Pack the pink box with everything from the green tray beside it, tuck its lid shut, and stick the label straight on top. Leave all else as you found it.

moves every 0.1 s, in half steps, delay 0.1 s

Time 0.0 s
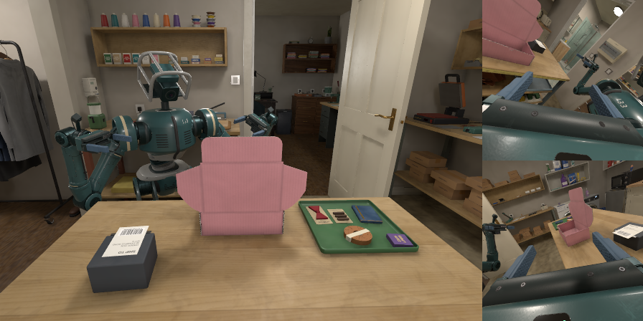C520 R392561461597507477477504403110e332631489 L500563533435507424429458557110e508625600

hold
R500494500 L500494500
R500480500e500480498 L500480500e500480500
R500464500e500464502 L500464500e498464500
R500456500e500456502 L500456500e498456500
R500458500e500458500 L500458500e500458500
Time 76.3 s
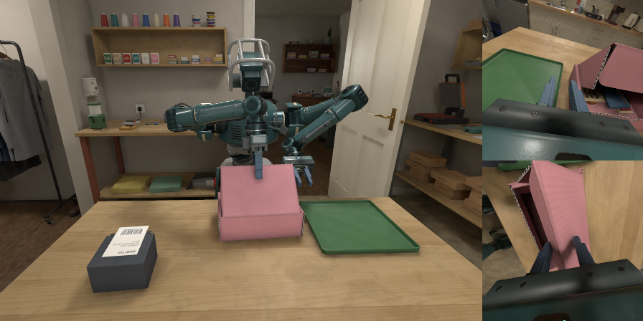C520 R510580429503596472509472404042e441542474 L551591441504534406400501496026e608526498

R498522514480500498500 L507488489523530491500e565516561
R497522512480500498500 L505490489523530489500e557514556
R497524510480500498500 L505488489521530490500e544512549
R499524510480500498500 L505488489521532492500e533508543
R499524510480500498500 L505488491523532491500e522500534
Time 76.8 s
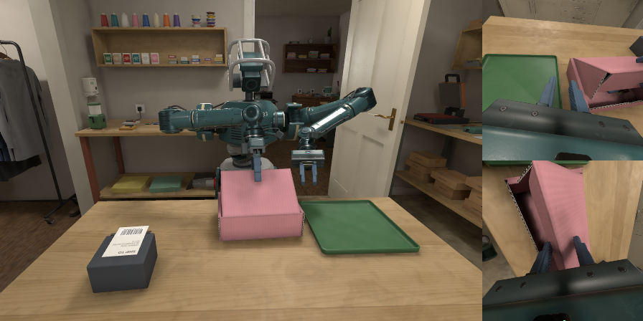C520 R510585433505588453508453412042e435544475 L552588438484553416403508524026e624529513

R499524508480500498500 L505490491523530491500e513494523
R499524506482500498500 L505490493521530490500e506494513
R499522506484500498500 L505488493521532490500e505502506
R498514504490500499500 L505488493523532491500e504514496
L506490495523532491500e501518488
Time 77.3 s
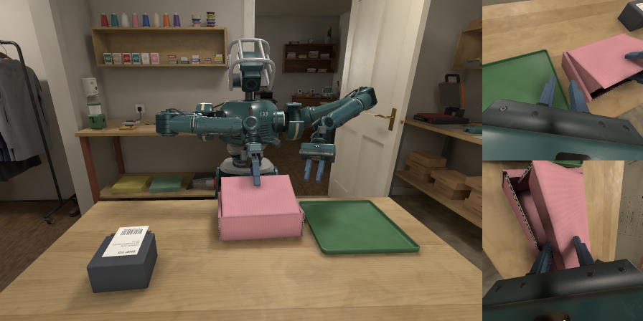C520 R510591435506577437507437423042e432546475 L554585436468569436415508552026e627529519

L506490495523532491500e494512481
L506488495521532492500
L506490497517528492500
L504492500513522494500
L502494500510512497500
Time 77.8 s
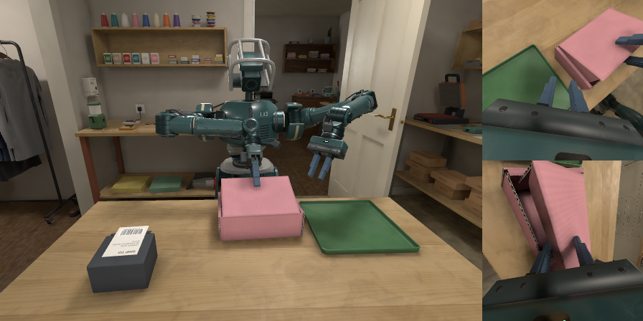C520 R510592435506577436507436424042e432546475 L556581434459583462434502575026e625532513

L500498500504504498500
hold
hold
R498502504514502502509
R497504510528500503520
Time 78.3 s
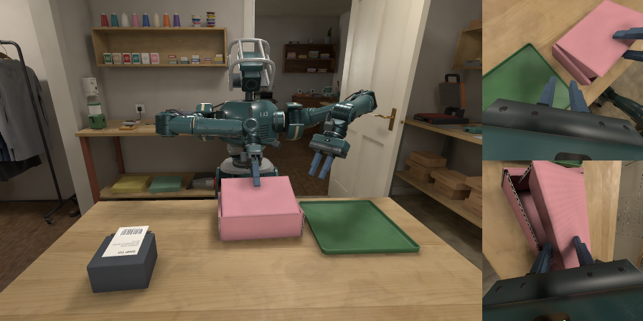C520 R510592435506577436507436424042e432546475 L556581434459585466437500578026e624532512

R498502514532500502500
R500502514530500503520
R500506516520500502500
R498512518510500501500
R498522516
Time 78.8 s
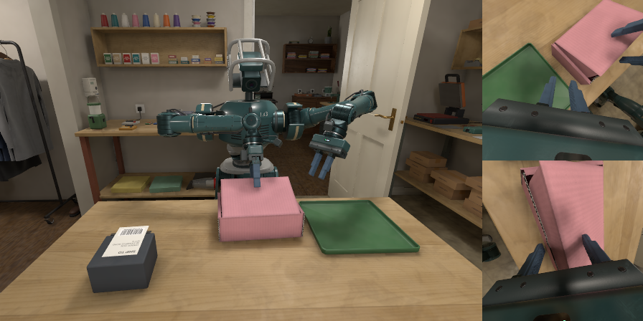C520 R510593439504590457508457410073e433546474 L556581434459585466437500578026e624532512

R499534510
R499538508
R499538508
R499538508
R499534506
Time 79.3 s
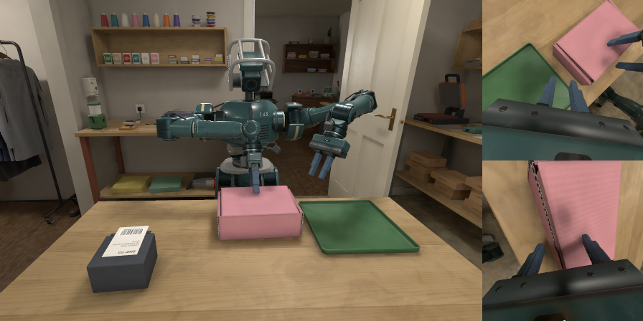C520 R509600442504591458509458410073e432550474 L556581434459585466437500578026e624532512

R500522504
hold
hold
L500502498
R500510504
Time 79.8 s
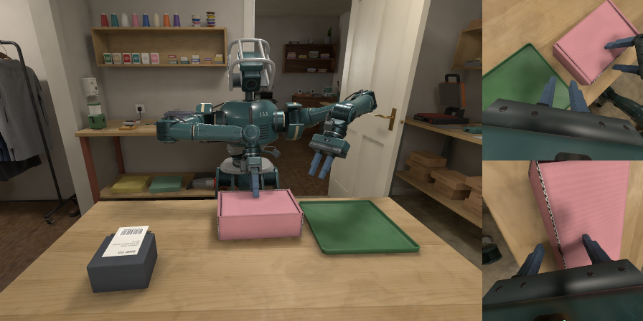C520 R509603442504590456508456411074e432552474 L556581434459585466437500578026e624532512

R500486502502500500500
R496458500498500500480 L500504496
R474434487490500499500 L495522489500504500500
R449434478486500498500 L487546475500508500500
R424456468484500498500 L480568462500510500500
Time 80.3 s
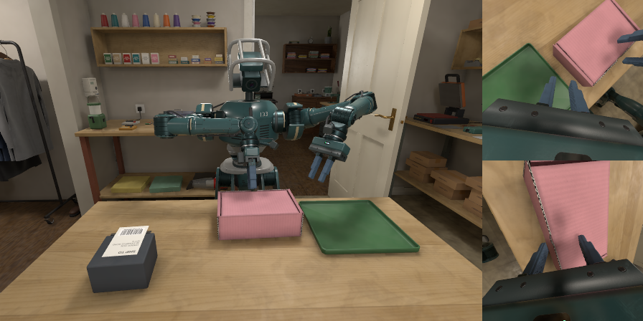C520 R506594441505587451508451413055e430548475 L556584432458585467438500579026e624532511

R409478462484500498500 L477580456500510500500
R403488461484500498500 L478582462500508500500
R403490463484498500500 L477574472500506500500
R405490463484498500500e422506553 L474558485e477516472
R403490461486500498500 L471542493
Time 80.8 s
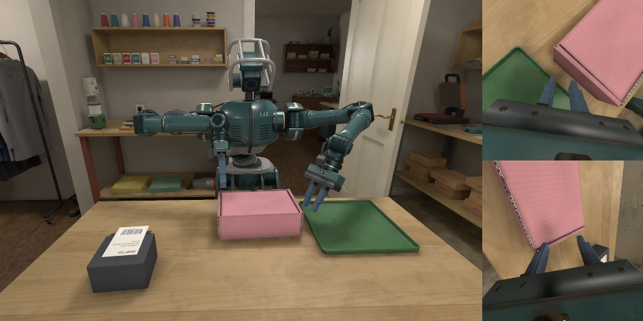C520 R480588431506579439508438422054e407548485 L549605422456585471445500583026e617541499

R403488463486502498500 L468522500
R403488463484500498500 L464508502
R403488463484500498500 L460502503
R401488461484500500500 L460500503
R403488461484500500500 L464500502
